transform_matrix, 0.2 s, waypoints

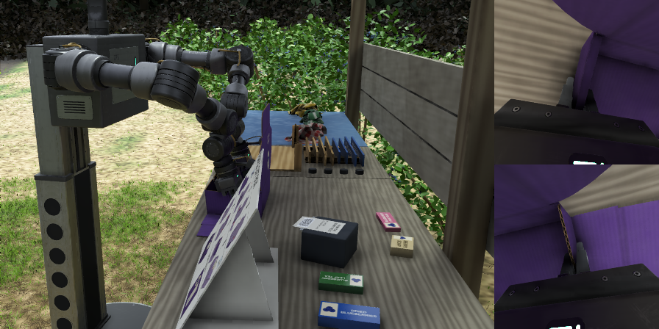R 547 -160 19, 33 3 -94, 8 -100 0, 2. L 524 84 19, 30 2 -95, 8 -100 0, 14. Base. Camera 863 -1569 562, -20 94 -27, 98 21 1
right matrix: 0.941 0.084 0.328 0.547 0.080 -0.997 0.026 -0.160 0.329 0.002 -0.944 0.019; gripper: 0.002
left matrix: 0.951 0.082 0.299 0.524 0.079 -0.997 0.020 0.084 0.299 0.005 -0.954 0.019; gripper: 0.014
base: 0.000 0.000 0.000

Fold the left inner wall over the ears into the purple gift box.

right matrix: 0.937 0.089 0.338 0.547 0.085 -0.996 0.026 -0.160 0.339 0.004 -0.941 0.014; gripper: 0.018
left matrix: 0.937 0.073 0.343 0.527 0.069 -0.997 0.024 0.085 0.344 0.001 -0.939 0.018; gripper: 0.000
